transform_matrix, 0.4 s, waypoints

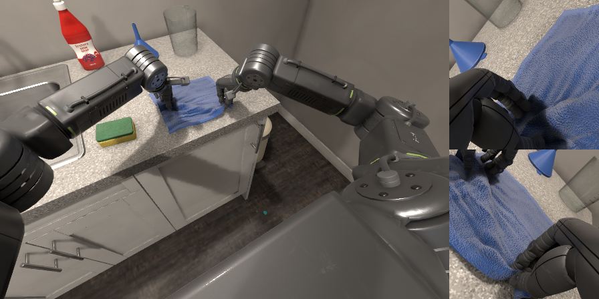R 527 -276 936, 6 1 -100, 99 14 6, 0, tips 12 31 105, 18 44 106, 4 43 106, -11 38 102, -23 40 91. L 622 -131 932, 0 0 -100, -94 34 0, 31, tips 13 -19 104, 17 -63 105, 3 -62 105, -10 -58 103, -23 -60 92. Camera 118 -38 1352, 51 -29 -81, -50 -87 0
right matrix: -0.141 0.988 0.057 0.527 0.990 0.140 0.010 -0.276 0.001 0.058 -0.998 0.936; gripper: 0.000; thumb: 0.012 0.031 0.105; index: 0.018 0.044 0.106; middle: 0.004 0.043 0.106; ring: -0.011 0.038 0.102; little: -0.023 0.040 0.091
left matrix: -0.341 -0.940 -0.001 0.622 -0.940 0.341 0.002 -0.131 -0.002 0.002 -1.000 0.932; gripper: 0.031; thumb: 0.013 -0.019 0.104; index: 0.017 -0.063 0.105; middle: 0.003 -0.062 0.105; ring: -0.010 -0.058 0.103; little: -0.023 -0.060 0.092

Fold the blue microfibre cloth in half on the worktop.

right matrix: -0.140 0.989 0.058 0.527 0.990 0.139 0.010 -0.276 0.002 0.058 -0.998 0.936; thumb: 0.019 0.070 0.081; index: 0.015 0.022 0.094; middle: 0.005 0.032 0.099; little: -0.023 0.041 0.092
left matrix: -0.306 -0.951 0.033 0.567 -0.952 0.306 -0.006 -0.119 -0.004 -0.033 -0.999 0.962; gripper: 0.059; thumb: 0.013 -0.002 0.104; index: 0.018 -0.076 0.105; middle: 0.003 -0.076 0.105; ring: -0.010 -0.073 0.103; little: -0.023 -0.076 0.092
